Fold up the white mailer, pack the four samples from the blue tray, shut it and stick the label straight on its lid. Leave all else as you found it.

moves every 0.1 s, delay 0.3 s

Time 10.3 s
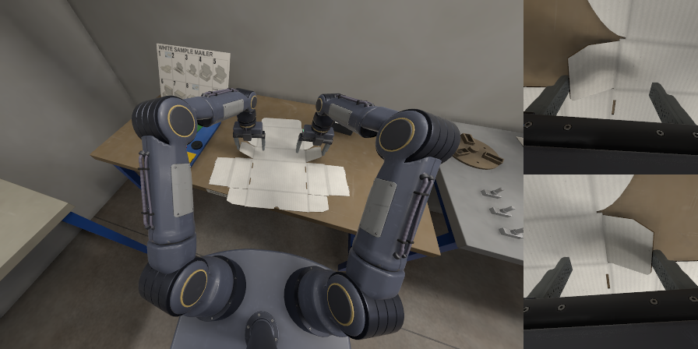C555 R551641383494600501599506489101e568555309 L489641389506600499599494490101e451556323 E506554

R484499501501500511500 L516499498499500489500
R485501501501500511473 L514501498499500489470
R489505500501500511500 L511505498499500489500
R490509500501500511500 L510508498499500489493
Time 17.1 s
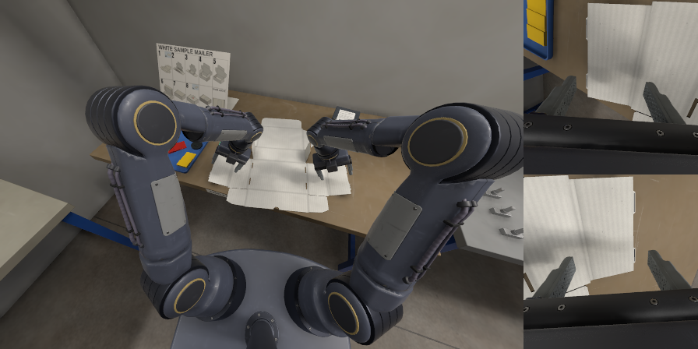C555 R572638349547588495587452490092e563540291 L462638361453588505587548490085e453541305 E506554

R459525475501500517500 L535526466498500482500
R475531487500500509500 L523531483498499491500
R489522495 L510522494
R496509498 L503508497500500499500
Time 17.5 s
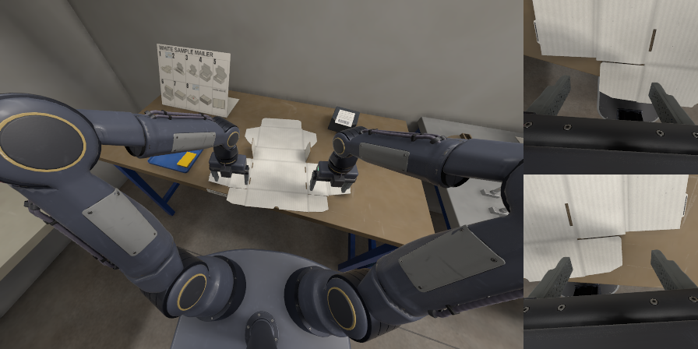C555 R556637331500600501599500489100e576534270 L474637340500600501599500489100e435534289 E506554

hold
hold
R500509499 L499511499
R499519498 L499520499
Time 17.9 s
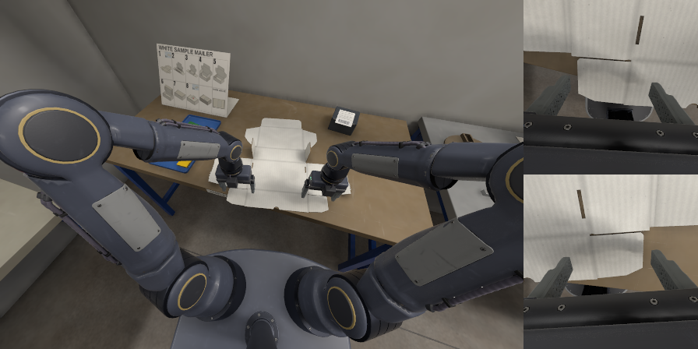C555 R551645329496600500599504489100e575535273 L478645337504600500599496489100e436535292 E506554

R499520498 L499520499
R498513499 L501514498
R496507499 L503507498
R495502500 L505502499
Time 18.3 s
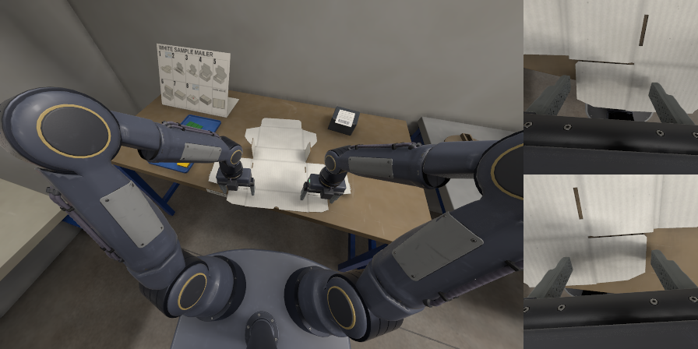C555 R551649329496600500599504489100e575536276 L477649337504600500599496489100e438536294 E506554

R495501500 L506501499
R496500500 L506501499500500499500
R496499500500500498500 L504499499500500502500
R496497500500500495500 L504497499500500505500
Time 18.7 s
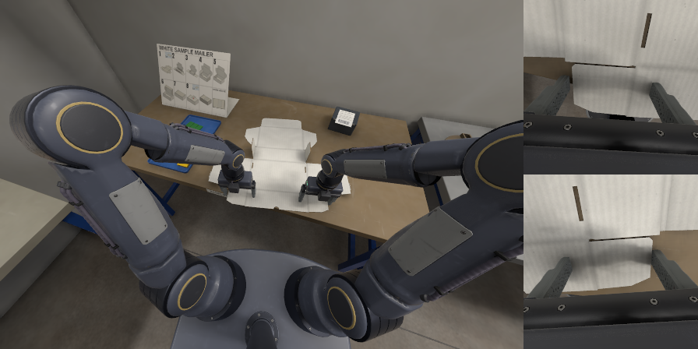C555 R550652329497600500599503489101e574536280 L478653337503600500599497489100e440537297 E506554

R496494500499500490500 L504495499501500510500
R495492500499500487500 L505493499502500513500
R493488500499500489500 L507488499502500511500
R492485500500499495500 L508486498
